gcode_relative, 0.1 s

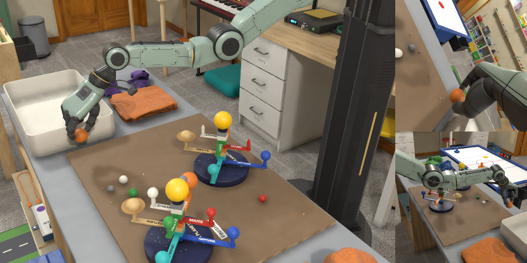R 884 159 873, 23 -25 -94, 73 68 0, 21, tips 19 28 148, 20 83 150, 8 54 76, -14 51 68. Base. Camera 691 1274 1543, -13 -84 -53, -99 16 0

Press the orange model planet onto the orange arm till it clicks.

G91 G1 X0.0 Y0.0 Z0.0 A0.0 B0.0 C0.0 S6.0
